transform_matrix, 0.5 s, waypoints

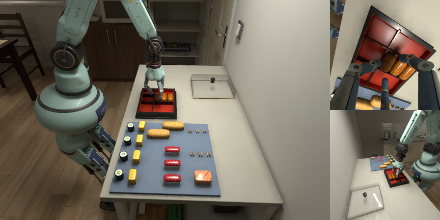R 350 41 64, 0 0 -100, 100 -2 0, 57, tips 0 -19 147, 39 23 147, -39 23 147. Base. Camera 424 -834 641, -2 79 -62, 100 3 0
matrix: 0.021 1.000 -0.003 0.350 1.000 -0.021 -0.001 0.041 -0.001 -0.003 -1.000 0.064; gripper: 0.057; thumb: 0.000 -0.019 0.147; index: 0.039 0.023 0.147; middle: -0.039 0.023 0.147
base: 0.000 0.000 0.000

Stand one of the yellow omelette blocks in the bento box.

matrix: 0.021 1.000 -0.002 0.350 1.000 -0.021 -0.001 0.041 -0.001 -0.002 -1.000 0.065; gripper: 0.044; thumb: 0.000 -0.021 0.147; index: 0.029 0.017 0.147; middle: -0.030 0.017 0.147
